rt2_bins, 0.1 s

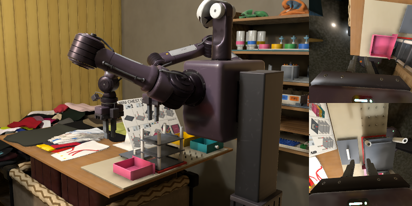R 497 -83 216, -1 0 -100, -100 0 1, 36. L 410 242 211, 0 0 -100, 0 -100 0, 22. Base. Camera -620 990 554, 71 -69 -17, -70 -72 0

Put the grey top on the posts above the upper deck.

0 144 133 126 128 128 128 171 128 128 128 128 128 128 204 128 128 128
